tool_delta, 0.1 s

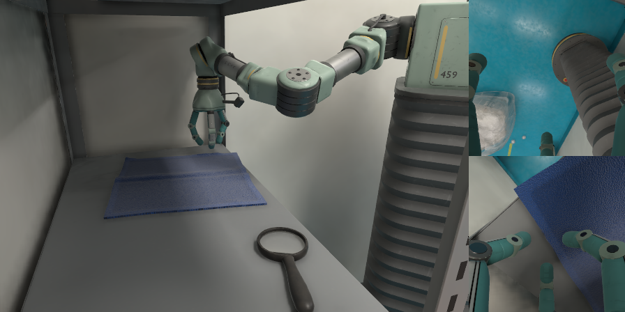R -69 281 900, 2 100 -4, -76 -2 -65, 44, tips 0 -30 147, 26 15 146, -26 15 147. L 563 124 475, 0 100 0, -90 0 44, 142, tips 0 82 147, 71 -41 147, -71 -41 147. Camera 1275, 0 34 94, 100 0 0

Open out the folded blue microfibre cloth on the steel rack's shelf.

R501502524500500500501t500500500i501500500m500500500 L500500500500500500500
